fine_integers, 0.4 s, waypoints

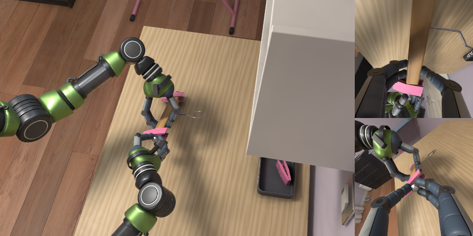R 607 -26 166, 70 54 -47, 36 -84 -42, 8, tips 0 -13 145, 12 12 146, -12 13 146. L 674 23 129, -33 -48 -81, 68 -72 15, 22, tips 0 20 145, 12 -18 146, -12 -19 146. Base. Camera 206 -619 1308, 36 44 -82, 76 -65 -1
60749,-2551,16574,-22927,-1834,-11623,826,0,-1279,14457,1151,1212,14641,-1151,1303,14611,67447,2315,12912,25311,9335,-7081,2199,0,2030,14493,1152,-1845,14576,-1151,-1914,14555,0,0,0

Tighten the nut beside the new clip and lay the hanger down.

60888,-2686,16767,-19388,8330,-6287,0,0,-277,14033,1152,284,14261,-1152,440,14295,67449,2315,12897,25348,9332,-7073,728,0,-43,13621,1151,143,13731,-1151,-215,13863,0,-38,2
